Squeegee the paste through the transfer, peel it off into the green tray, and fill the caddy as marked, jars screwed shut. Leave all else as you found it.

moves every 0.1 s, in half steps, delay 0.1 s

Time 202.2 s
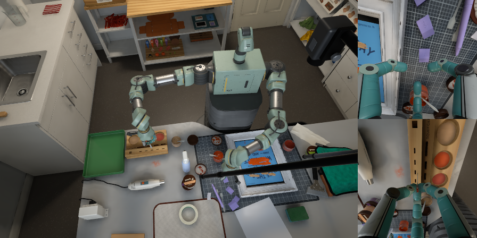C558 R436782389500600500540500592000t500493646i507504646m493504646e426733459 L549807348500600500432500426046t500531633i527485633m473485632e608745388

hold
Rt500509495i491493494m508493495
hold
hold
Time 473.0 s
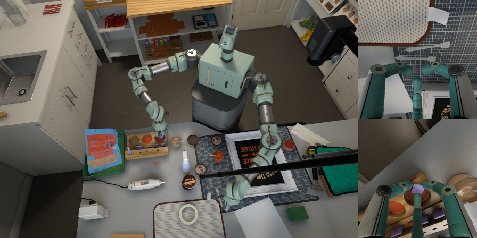C558 R450810420500600500550500414026t500479647i518510647m482510647e417740482 L547812312500600501442500581020t500518633i516491632m484491632e595740363

hold
R500496500
hold
hold
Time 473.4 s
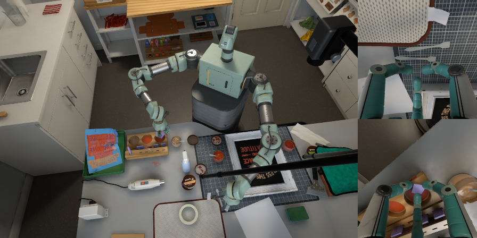C558 R450810420500600500550500414026t500479647i518510647m482510647e417740482 L547812312500600501442500581020t500518633i516491632m484491632e595740363

hold
R500494503510506492500t500496500i503502500m497502500
R499492501519512485500t500488500i511506500m489506500
R496490499527518479500
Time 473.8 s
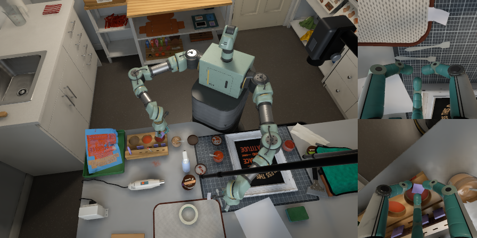C558 R450810420502600503549502413029t500477647i519511647m481511647e418740481 L547812312500600501442500581020t500518633i516491632m484491632e595740363

R494494495529518477500
R492496488529518477500
R492500485527518479500i501501500
R494504486523514483500
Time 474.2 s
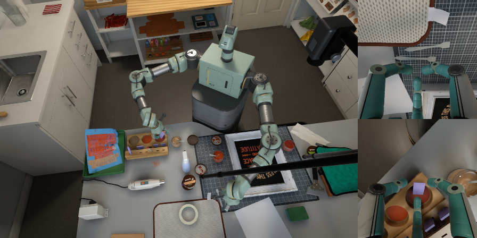C558 R449809419518596520540512409050t500467647i528516647m472516647e420740476 L547812312500600501442500581020t500518633i516491632m484491632e595740363

R495508490515508489500
R497510497508504494500
R499510501
R503508508
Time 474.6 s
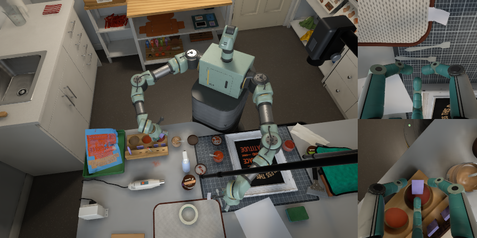C558 R448811417525593528536518408050t500467647i528516647m471516647e422741470 L547812312500600501442500581020t500518633i516491632m484491632e595740363

R508504510
R510500512
R510498512
R512498514
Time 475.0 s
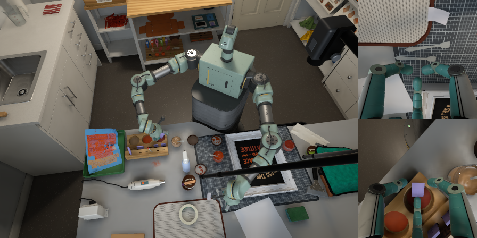C558 R449812419525593528536518408050t500467647i528516647m471516647e422742470 L547812312500600501442500581020t500518633i516491632m484491632e595740363

R512498514
R510496512
R509496511
R508498510
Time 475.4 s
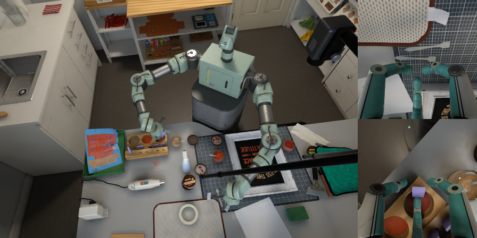C558 R451812421525593528536518408050t500467647i528516647m471516647e421742472 L547812312500600501442500581020t500518633i516491632m484491632e595740363

R508498510
R508498510
R508496510
hold
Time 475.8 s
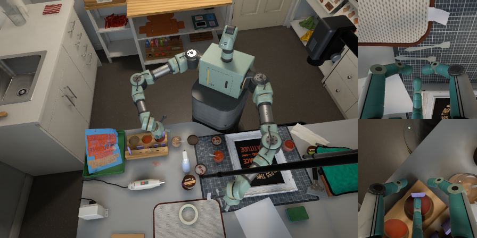C558 R453812422525593528536518408050t500467647i528516647m471516647e421742473 L547812312500600501442500581020t500518633i516491632m484491632e595740363

hold
hold
R501498501500500503500
R501496499493500510500
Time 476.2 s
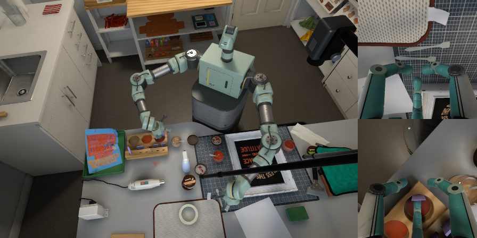C558 R453812423525593528536518408050t500467647i528516647m471516647e421743474 L547812312500600501442500581020t500518633i516491632m484491632e595740363

R498494496484498518500
R498492496477498522500
R497492497473498524500
R499494499470498524500
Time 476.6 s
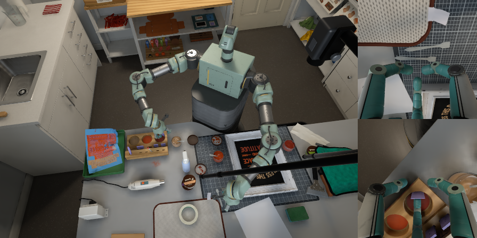C558 R452811421515597519535513407050t500467647i528516647m471516647e420742475 L547812312500600501442500581020t500518633i516491632m484491632e595740363

R499494499470496524500e490494526
R499494499471496523500
R500494500473496521500
R500496500482498514500
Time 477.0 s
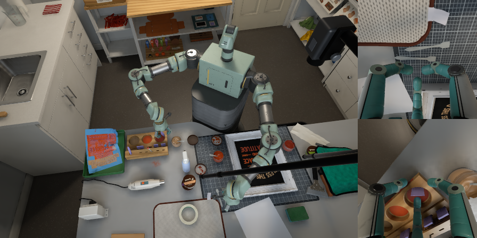C558 R451810420500600501536500407050t500467647i528517647m471516647e418740480 L547811312500600500442500581020t500518633i516491632m484491632e594740363

hold
R501498501499500501500
R501498501t500505500i496498500m504498500
Rt500508500i493496500m507496500
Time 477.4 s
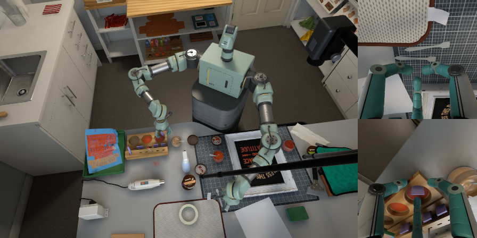C558 R451810420496600495536497407050t500467647i528516647m471516647e417740482 L547812312500600501442500581020t500518633i516491632m484491632e594740363

Rt500509497i488493496m512493496
Rt500503500i497498500m503499500
Rt500503499i496498499m504498499
Rt500514495i484490492m516491492
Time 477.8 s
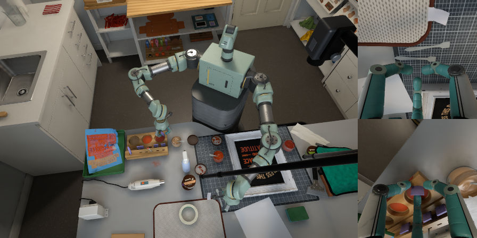C558 R451810420496600495536497407032t500475646i520512646m480512646e417740482 L547812312500600501442500581020t500518633i516491632m484491632e594740363

Rt500501501i499499501m501499501
Rt500506498i492495497m508495497
Rt500514493i482490489m517490489
Rt500497502i505503503m495503503
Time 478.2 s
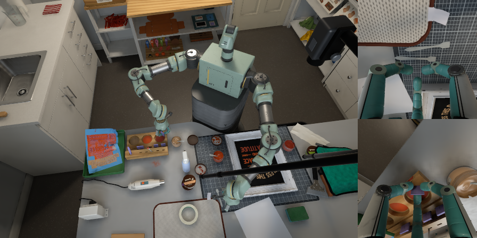C558 R451810420496600495536497407013t500483644i512506643m488507643e417740482 L547812312500600501442500581020t500518633i516491632m484491632e594740363

Rt500490505i511507506m490506506
Rt500487506i514510507m488508506
Rt500495502i507505502m494504502
Rt500500499i501501500m499501500
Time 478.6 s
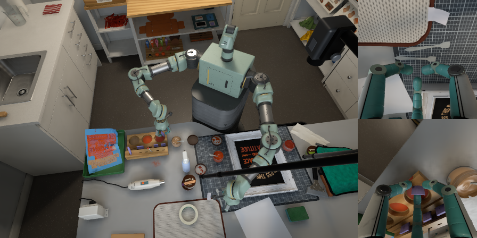C558 R451810420496600495536497407029t500477647i519511647m480511647e417740482 L547812312500600501442500581020t500518633i516491632m484491632e594740363

Rt500502499m501499499
hold
hold
R499498499504504496500
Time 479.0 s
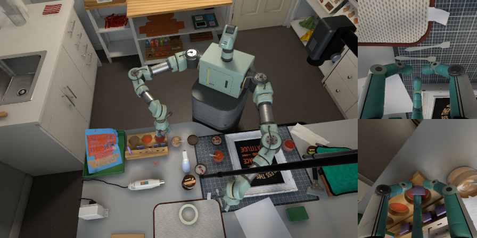C558 R451810420496600495536497407029t500478647i520511647m480511647e417740482 L547812312500600501442500581020t500518633i516491632m484491632e594740363

R498498496508506494500
R498498493510508492500
hold
R499498499503504497500
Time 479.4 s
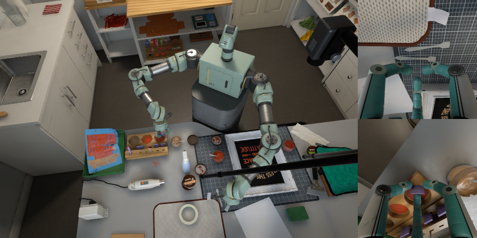C558 R451810419499600500533500406029t500478647i519511647m480511647e418740481 L547812312500600501442500581020t500518633i516491632m484491632e594740363

hold
hold
Rt500504500i496498500m504498500
R501496501t500505500i495497500
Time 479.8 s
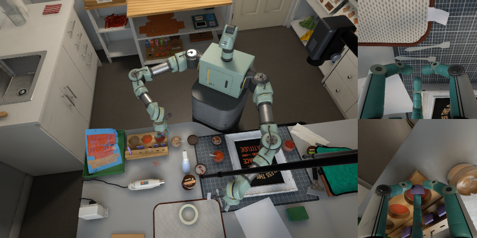C558 R451810419500600500532500405028t500478647i519511647m481511647e418741480 L547812312500600501442500581020t500518633i516491632m484491632e594740363

Rt500505500i495497500m505498500
Rt500505500i495497500m505497500
Rt500505500i495497500m505497500
Rt500505500i495497500m505497500
